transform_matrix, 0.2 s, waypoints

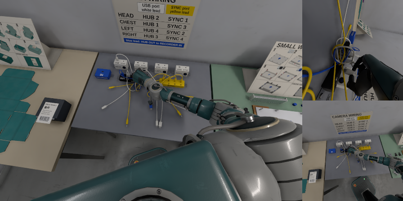R 601 -116 64, 82 -33 -46, 43 89 12, 5, tips 19 32 107, 18 60 108, 7 45 62, -10 43 56, -22 42 51. Base. Head -18 65. Camera 110 -22 741, 39 -13 -91, -31 -95 0
matrix: -0.375 0.430 0.821 0.601 0.299 0.895 -0.332 -0.116 -0.878 0.121 -0.464 0.064; gripper: 0.005; thumb: 0.019 0.032 0.107; index: 0.018 0.060 0.108; middle: 0.007 0.045 0.062; ring: -0.010 0.043 0.056; little: -0.022 0.042 0.051
base: 0.000 0.000 0.000
head: -0.316 1.142

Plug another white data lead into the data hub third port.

matrix: -0.375 0.430 0.821 0.600 0.299 0.894 -0.332 -0.115 -0.877 0.121 -0.465 0.055; gripper: 0.000; thumb: 0.019 0.041 0.103; index: 0.020 0.051 0.103; little: -0.021 0.042 0.051
